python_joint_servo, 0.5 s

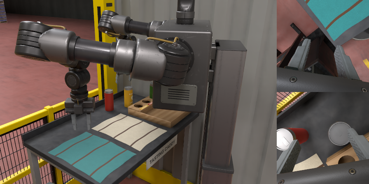R joints 100 2 121 111 47 -22 28, 457 -563 1001, 28 -28 -92, -71 -70 -1, 86. L joints 102 15 -115 118 -66 0 115, 430 121 1026, 0 0 -100, -96 -26 0, 45. Torso joints 861. Base. Camera -8 970 1537, 22 -91 -36, -97 -23 0
right.servo_j([1.743, 0.034, 2.111, 1.935, 0.820, -0.386, 0.491])
right.gripper.move(0.086)
left.servo_j([1.772, 0.269, -2.005, 2.060, -1.149, 0.003, 2.013])
left.gripper.move(0.045)
torso.move(0.861)
base.move(0.000, 0.000, 0.000)

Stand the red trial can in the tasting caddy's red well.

right.servo_j([1.750, -0.117, 2.158, 1.809, 0.751, -0.316, 0.576])
left.servo_j([1.774, 0.268, -2.004, 2.060, -1.150, 0.005, 2.015])
torso.move(0.860)
